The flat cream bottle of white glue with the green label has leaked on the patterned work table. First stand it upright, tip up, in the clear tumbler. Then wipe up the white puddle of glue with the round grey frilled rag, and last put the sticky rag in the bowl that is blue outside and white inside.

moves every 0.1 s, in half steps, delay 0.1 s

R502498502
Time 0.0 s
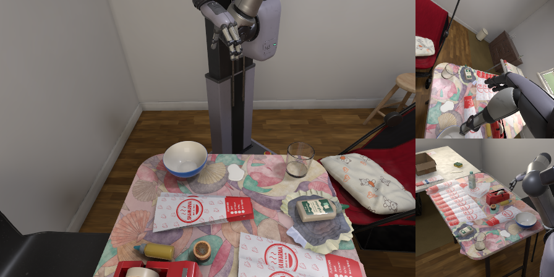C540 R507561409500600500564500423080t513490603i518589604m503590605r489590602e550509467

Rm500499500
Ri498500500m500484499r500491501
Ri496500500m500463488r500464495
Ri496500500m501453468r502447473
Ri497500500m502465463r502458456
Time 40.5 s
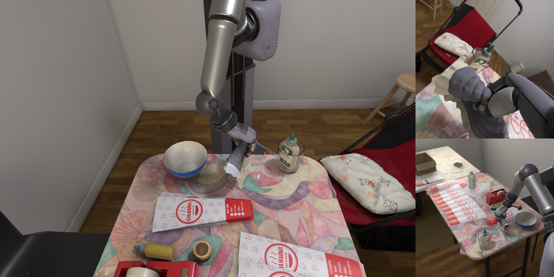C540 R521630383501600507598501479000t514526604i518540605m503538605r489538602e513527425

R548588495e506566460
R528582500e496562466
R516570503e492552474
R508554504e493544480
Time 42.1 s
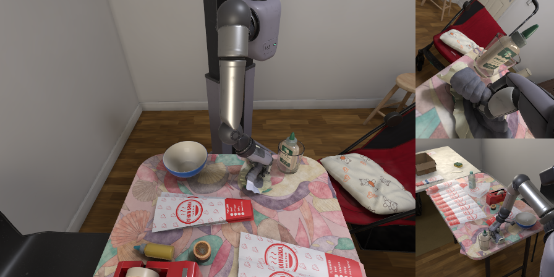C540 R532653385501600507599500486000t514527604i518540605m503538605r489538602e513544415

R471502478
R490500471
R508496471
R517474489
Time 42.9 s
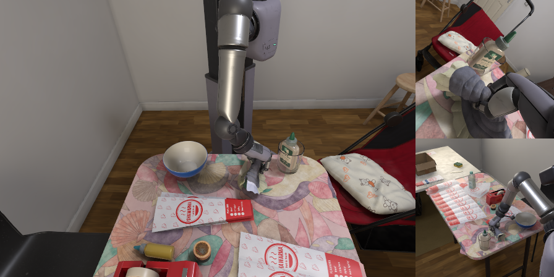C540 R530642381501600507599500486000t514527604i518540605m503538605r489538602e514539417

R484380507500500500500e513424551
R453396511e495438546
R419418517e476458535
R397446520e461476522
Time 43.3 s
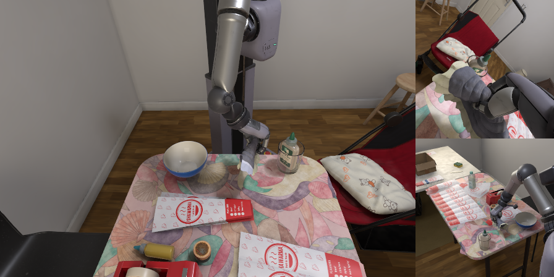C540 R525622383501600507599500485000t514527604i518540605m503538605r489538602e516525426

R391464520e457490513
R409478517e462498506
R433484514
R462490508
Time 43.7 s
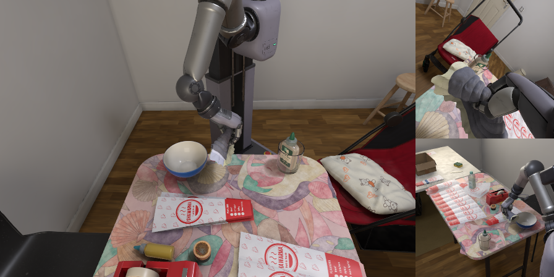C540 R507616386501600507599500485000t514527604i518540605m503538605r489538602e509522430

hold
hold
hold
R502500502
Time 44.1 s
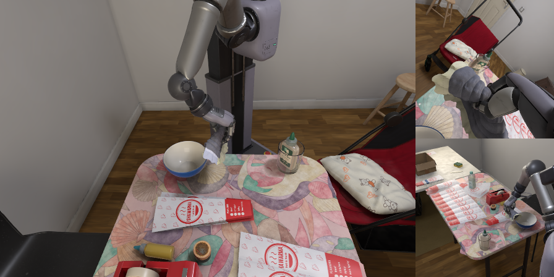C540 R503615386501600507599500486000t514527604i518540605m503538605r489538602e507522430

hold
hold
R484492505
R462486508498500500500
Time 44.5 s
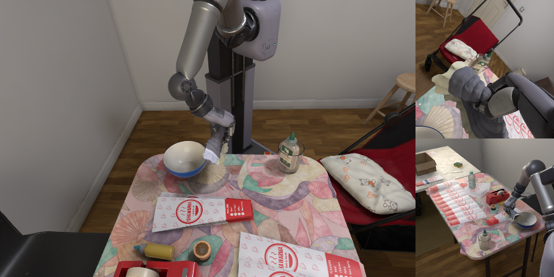C540 R503615386501600507599500486000t514527604i518540605m503538605r489538602e507522430

R433480514496500500500
R409478517494500502500
R391490520492500502500e450512505
R385508523492500502500e442526497
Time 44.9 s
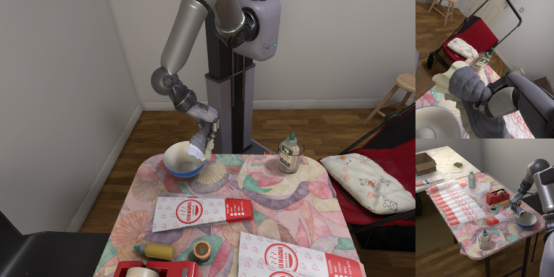C540 R490612389501600504599500485000t514527604i518540605m503538605r489538602e502521432

R399538522e439540490
R423562519496500502500e441550483
R455584513
R480594507
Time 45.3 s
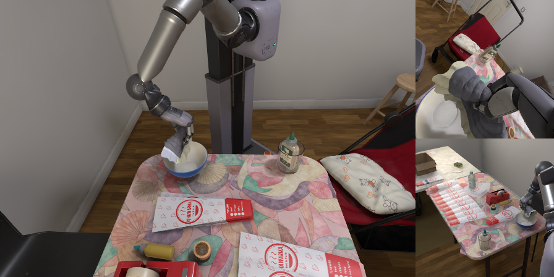C540 R473620392500600501599500485000t514527604i518540605m503538605r489538602e492527431

R496598504
R500594506
R500580506
R500564506
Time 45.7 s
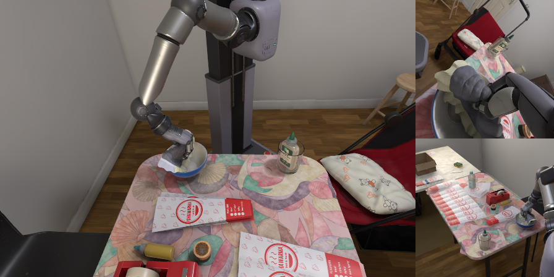C540 R471638393500600501599500485000t514527604i518540605m503538605r489538602e484538427

R498550504
R498542506
R500526504
hold
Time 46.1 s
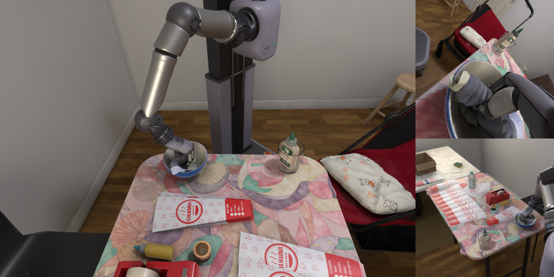C540 R471647393500600501599500485000t514527604i518540605m503538605r489538602e480545426

hold
hold
Rt506543473i496474483
Rt504536482i497482490m501493495r500504501
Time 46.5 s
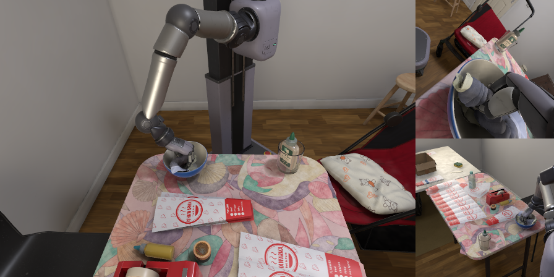C540 R471648393500600500599500485000t514527604i518540605m503538605r489538602e479546426

Rt500514495i499500498m500508499r499511501
Rt499498500i500513501m500515501r499518502
Rt499495500i499516500m500514500r500512500
Rt499493501i499513499m500512500r501508499
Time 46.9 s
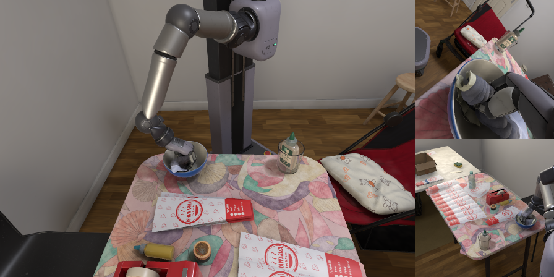C540 R471648393500600500599500485008t513528604i518548605m503549606r488552604e479546426

Ri500506500m500505500
Rt500499500i501500500
Rt500496500i500502500m500503500r500505500
R502486500t500495500i500504500m500504500r500505500
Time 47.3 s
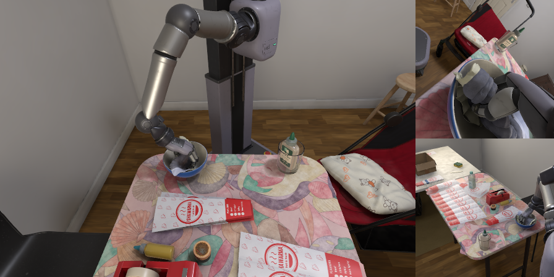C540 R471648393500600500599501485021t512523604i518557605m503557606r489556602e479546426

R502472500t500496500i500503500
R502460500t500492500i500508500m500508500r500508500
R502456502t500496500i500503500m500504500r500503500e518474501
R502454502t500490500i500510500m500510500r500510500e520474501
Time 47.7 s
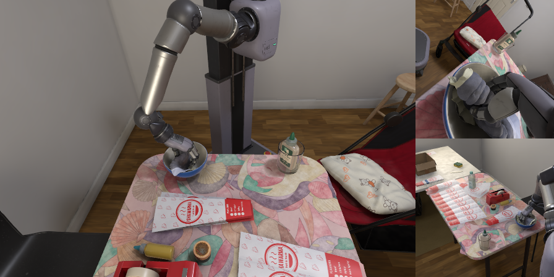C540 R471643393499600500599501485035t512516604i518563605m503563606r489564602e481543427

R500450502t500497500i500503500m500503500r500503500e520472503
R502436500t500490500i500510500m500509500r500510500e521462509
R502422500t501497500i500502500m500502500r500502500e525456513
R502412500t501490500i500509500m500510500r500509500e529452516
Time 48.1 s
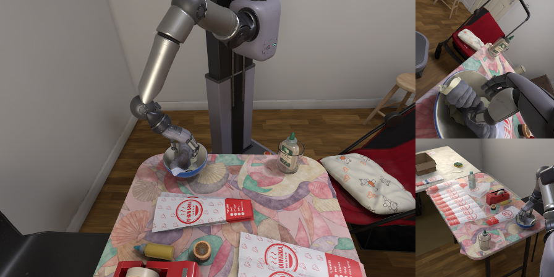C540 R471633393500600500599501485051t512508605i518572605m503571606r489572603e485537427

R502410502t500497500i500503500m500503500r500503500e529454516
R502424502t500489500i500510500m500510500r500510499e525462515
R502440502t500490500i500509500m500510500r500510499e517474511
R502466502i500508500
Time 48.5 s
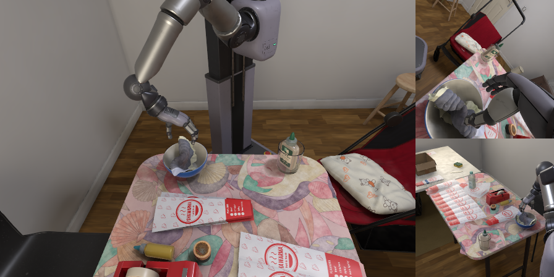C540 R471618393499600500599501485069t512498605i518580606m503580606r489580602e490528431

hold
R502496500
hold
hold
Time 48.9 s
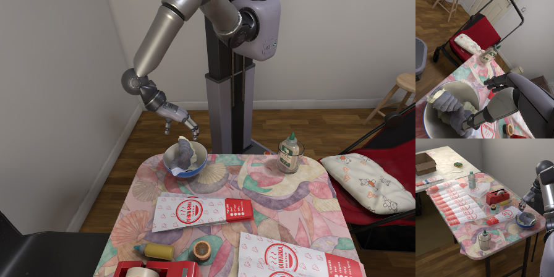C540 R471616393499600500599501485080t513493604i518586605m503586606r489586602e491526432

hold
hold
hold
hold
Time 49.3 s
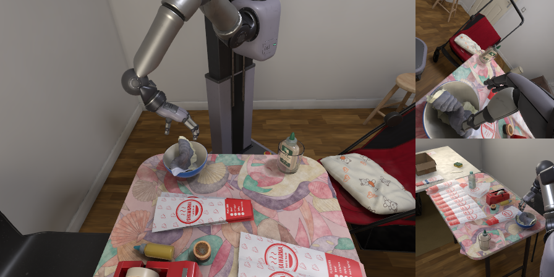C540 R471616393499600500599501485080t513493604i518586605m503586606r489586602e491526432

hold
hold
hold
hold
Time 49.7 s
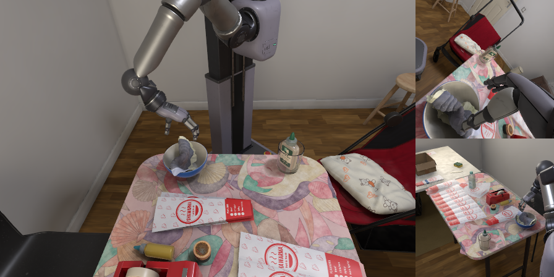C540 R471616393499600500599501485080t513493604i518586605m503586606r489586602e491526432

hold
hold
hold
hold
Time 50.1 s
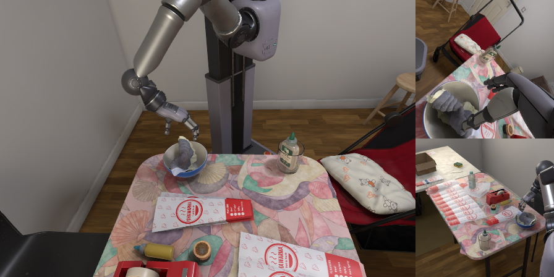C540 R471616393499600500599501485080t513493604i518586605m503586606r489586602e491526432

done
